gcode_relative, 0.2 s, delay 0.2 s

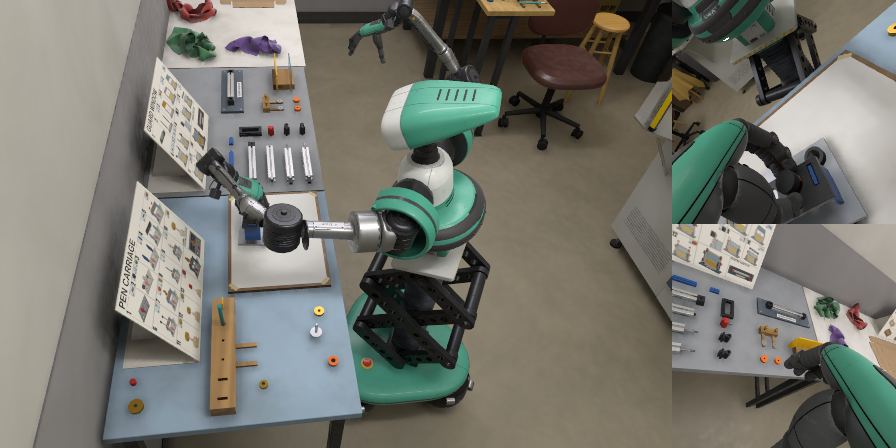R 404 -459 329, 0 1 -100, 100 0 0, 96, tips 15 -12 123, 21 106 124, 4 106 125, -13 107 122, -28 104 102. L 510 186 97, 0 0 -100, 90 45 0, 21, tips 15 -28 124, 24 -64 125, 7 -65 125, -10 -43 56, -22 -42 51. Base. Camera -90 1158 1286, 22 -64 -73, -92 -38 6

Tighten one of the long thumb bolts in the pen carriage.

T2 G91 G1 X0.2 Y0.2 Z1.0 A0.0 B0.5 C23.6 S26.8
T2 M100 (thumb) -0.2 1.0 -0.1
T2 M100 (middle) 0.0 -2.7 0.0
T2 M100 (ring) 0.1 1.2 2.1
T2 M100 (little) -0.4 1.0 2.1
